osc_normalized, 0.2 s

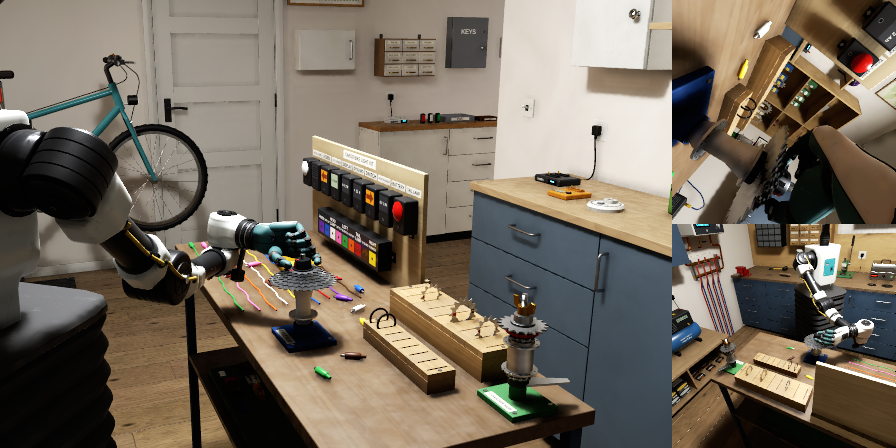R 485 -339 159, -77 -64 -8, 64 -77 -1, 29, tips 14 15 124, 15 76 126, 6 43 71, -10 40 63, -22 39 57. Base. Camera -752 -785 581, 93 28 -25, 29 -96 1

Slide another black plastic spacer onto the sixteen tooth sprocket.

[0.000, 0.000, 0.000, 0.000, 0.000, 0.000, 0.32, 0.000, 0.008, 0.000, -0.001, 0.011, 0.000, 0.000, 0.000, 0.016, 0.000, -0.001, 0.010, -0.001, 0.000, 0.006, 0.000, 0.000, 0.000]
